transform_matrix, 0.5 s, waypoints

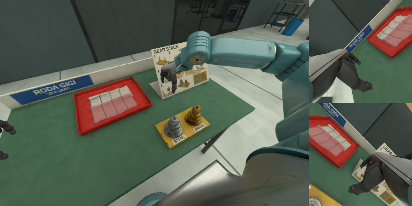R 488 -290 195, -1 0 -100, 100 1 -1, 47, tips 15 4 125, 15 89 126, 6 43 74. L 489 285 194, -1 0 -100, -100 1 1, 47, tips 15 -4 125, 15 -89 125, 7 -43 74. Base. Camera 152 -38 524, 60 -32 -73, -48 -88 0
right matrix: -0.010 1.000 -0.013 0.488 1.000 0.010 0.001 -0.290 0.002 -0.013 -1.000 0.195; gripper: 0.047; thumb: 0.015 0.004 0.125; index: 0.015 0.089 0.126; middle: 0.006 0.043 0.074
left matrix: -0.010 -1.000 -0.008 0.489 -1.000 0.010 -0.002 0.285 0.002 0.008 -1.000 0.194; gripper: 0.047; thumb: 0.015 -0.004 0.125; index: 0.015 -0.089 0.125; middle: 0.007 -0.043 0.074
base: 0.000 0.000 0.000

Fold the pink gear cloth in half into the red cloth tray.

right matrix: 0.006 1.000 -0.007 0.481 1.000 -0.006 -0.002 -0.299 -0.002 -0.007 -1.000 0.202; index: 0.015 0.090 0.125; middle: 0.006 0.043 0.075
left matrix: -0.001 -1.000 -0.003 0.482 -1.000 0.001 -0.002 0.300 0.002 0.003 -1.000 0.202
